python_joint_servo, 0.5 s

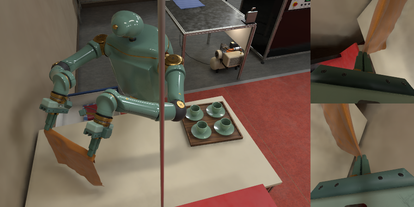R joints 98 10 -64 78 77 -112 4, 692 -43 1069, 70 -2 -72, 72 -1 70, 2. L joints 97 34 -62 89 83 -104 -11, 697 207 1071, 69 1 -72, -72 -1 -69, 2. Torso joints 239. Base. Camera 968 669 1774, -61 -38 -69, -51 86 -2
right.servo_j([1.717, 0.172, -1.119, 1.360, 1.345, -1.957, 0.063])
right.gripper.move(0.002)
left.servo_j([1.686, 0.596, -1.074, 1.553, 1.450, -1.809, -0.192])
left.gripper.move(0.002)
torso.move(0.239)
base.move(0.000, 0.000, 0.000)

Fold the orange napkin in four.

right.servo_j([1.660, 0.232, -1.141, 1.537, 1.454, -2.069, 0.224])
right.gripper.move(0.006)
left.servo_j([1.635, 0.668, -1.104, 1.710, 1.524, -1.869, -0.078])
left.gripper.move(0.000)
